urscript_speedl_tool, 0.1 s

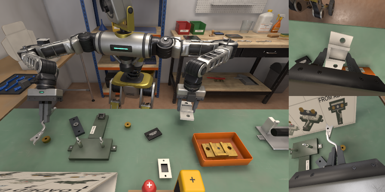R -392 416 392, 0 76 -64, -100 0 0, 5. L 196 448 492, 0 100 0, 99 0 -15, 57. Base. Camera 1384, 0 60 80, 100 0 0

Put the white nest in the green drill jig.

speedl(in_tool([0.000, 0.000, 0.000, 0.00, 0.00, 0.00]), a=5) # right
rq_move(255) # right
speedl(in_tool([-0.056, -0.101, -0.010, 0.00, 0.00, -0.44]), a=5) # left
rq_move(145) # left
set_base([0.000, 0.000, 0.00])
